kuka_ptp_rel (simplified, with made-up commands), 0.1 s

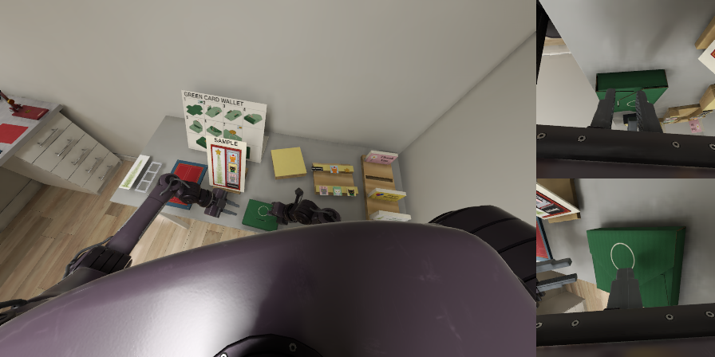R joints -28 2 -1 101 -43 -40 -114, 339 -68 71, 33 52 -79, -33 -72 -61, 0. L joints 23 26 -40 63 -74 -9 -29, 387 79 65, -20 -64 -74, 87 -46 16, 25. Torso joints 929. Base. Camera 119 -12 821, 46 -10 -88, -20 -98 0

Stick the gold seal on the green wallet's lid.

R: PTP_REL {A1 -3.38, A2 1.45, A3 -0.60, A4 3.88, A5 5.08, A6 -0.53, A7 -3.32}
R: GRIP(21.0)
L: PTP_REL {A1 2.07, A2 3.75, A3 -2.56, A4 4.33, A5 0.33, A6 0.83, A7 1.46}
L: GRIP(65.3)
